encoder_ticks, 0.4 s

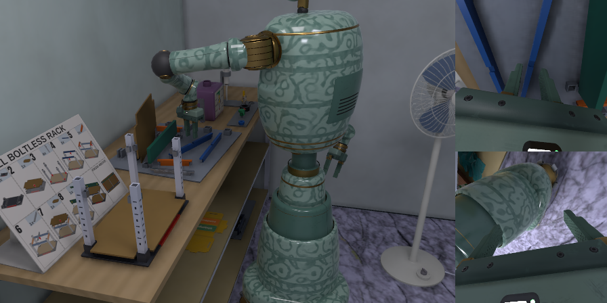R joints 22 -5 117 64 125 98 47, 77 -342 599, 0 49 -87, 1 -87 -49, 110. L joints 87 39 -117 98 -121 70 143, 437 210 872, 0 -1 -100, 99 15 0, 31. Torso joints 398. Base. Camera -865 1270 1566, 65 -63 -42, -70 -71 -2
2301,1988,3374,2780,3466,3160,2577,110,3032,2495,721,3165,669,2846,3672,31,398,0,0,2048

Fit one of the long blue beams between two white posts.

2300,1988,3374,2780,3466,3160,2577,110,2996,2480,723,3129,660,2821,3673,31,398,0,0,2048
